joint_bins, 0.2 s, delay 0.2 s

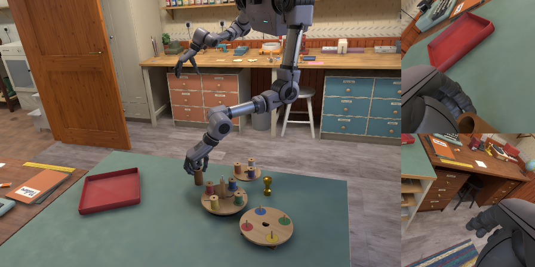R joints -33 53 138 18 -62 43, 350 -360 276, 0 0 -100, 100 0 0, 96, tips 15 -12 123, 26 105 124, 5 106 125, -16 106 122, -40 102 103. L joints 5 5 82 12 -51 -12, 505 287 65, 0 0 -100, -99 15 0, 31, tips 15 -23 124, 23 -70 125, 5 -69 125, -12 -42 56, -27 -39 51. Torso joints 631. Base. Camera 747 1323 763, -22 -86 -45, -95 29 -9

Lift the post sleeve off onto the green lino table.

128 128 128 128 128 128 255 128 128 128 128 128 128 128 128 128 128 128 128 128 128 128 128 128 128 128 128 128 112 128 131 128 128 125 128 128 124 128 128 129 131 128 129 131 128 128 128 128
